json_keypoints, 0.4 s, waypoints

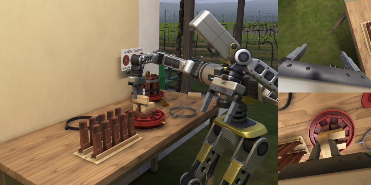R 409 -314 172, 0 0 -100, -88 -48 0, 29. L 429 379 285, 44 0 -90, 0 -100 0, 110. Base. Camera 1029 1068 598, -40 -88 -26, -91 42 -1
{"right": {"points": [409.2, -314.3, 292.0, 431.0, -302.2, 172.1, 387.9, -325.6, 171.9]}, "left": {"points": [375.5, 379.4, 392.7, 428.7, 314.3, 285.2, 428.4, 444.3, 284.9]}, "base": [0.0, 0.0, 0.000]}

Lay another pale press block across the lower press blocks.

{"right": {"points": [406.0, -317.6, 280.7, 423.4, -307.8, 160.8, 389.0, -326.4, 160.6]}, "left": {"points": [375.4, 379.4, 392.8, 428.6, 314.3, 285.3, 428.3, 444.3, 285.0]}}
